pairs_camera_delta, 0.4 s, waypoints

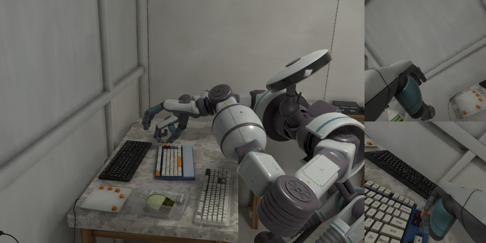R -96 117 2066, -2 94 34, -99 -5 10, 1, tips 24 41 134, 27 70 136, 9 55 79. L -78 34 1327, -53 78 34, 84 53 10, 77, tips 21 -9 153, 30 -107 154, 6 -107 154. Base. Camera 873, 1 -94 -34

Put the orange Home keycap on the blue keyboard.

R: position x=+0 y=+4 z=+5 rotation rx=+0.2 ry=-0.1 rz=-0.6 grip=-1 thumb thumb_x=+1 thumb_y=+6 thumb_z=-2 index index_x=+1 index_y=-5 index_z=-2 middle middle_x=+0 middle_y=+0 middle_z=+0 | L: position x=+0 y=+0 z=+0 grip=+1 thumb thumb_x=+0 thumb_y=+0 thumb_z=+0 index index_x=+0 index_y=+0 index_z=+0 middle middle_x=+0 middle_y=+0 middle_z=+0 | base forward=+0 left=+0 turn_left=+0.0
